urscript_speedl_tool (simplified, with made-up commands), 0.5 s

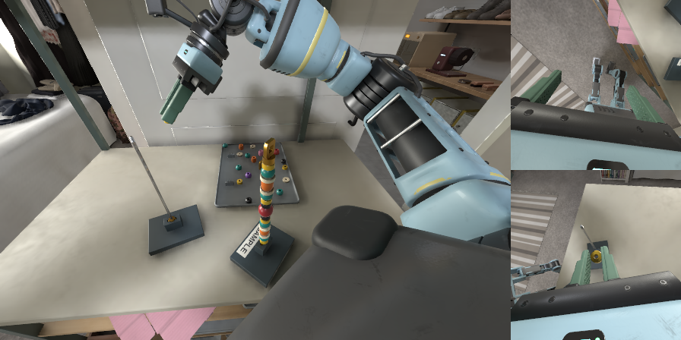R -163 143 334, -60 74 -31, -46 0 89, 18. L -266 170 -64, 0 100 0, 73 0 68, 110. Base. Head -43 40. Camera 458, 0 65 76, 100 0 0

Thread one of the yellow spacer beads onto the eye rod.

right: speedl(in_tool([0.062, -0.033, 0.048, 0.00, 0.00, 0.00]), a=5)
right: rq_move(224)
left: speedl(in_tool([0.000, 0.000, 0.000, 0.00, 0.00, 0.00]), a=5)
left: rq_move(0)
set_base([0.000, 0.000, 0.000])
set_head([0.00, 0.00])
